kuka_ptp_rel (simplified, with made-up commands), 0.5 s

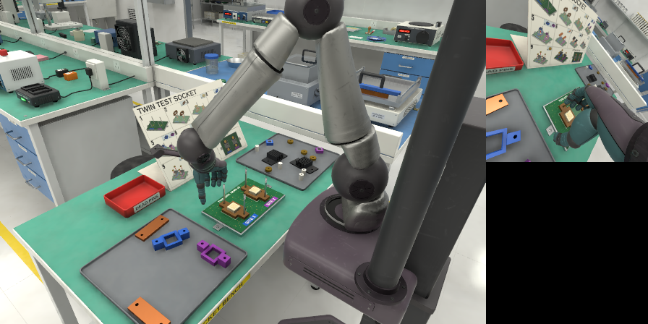R joints -26 23 8 118 -51 56 129, 428 101 132, -2 -1 -100, 50 -87 0, 62, tips 15 8 125, 22 85 126, 4 85 125, -12 86 122, -28 88 109. Torso joints 674. Base. Camera -96 616 680, 52 -67 -53, -79 -62 1

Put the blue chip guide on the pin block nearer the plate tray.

PTP_REL {A1 -4.61, A2 10.05, A3 0.55, A4 -1.84, A5 -21.20, A6 -12.69, A7 2.55}
GRIP(61.9)
